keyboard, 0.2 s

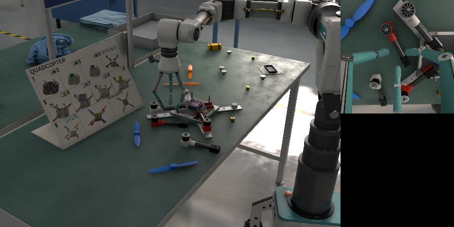R -4 725 1365, 1 100 1, 90 -1 44, 38, tips 0 -25 200, 22 12 199, -22 13 200. Base. Camera 817, 0 49 87, 100 0 0

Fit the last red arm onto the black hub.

> f6
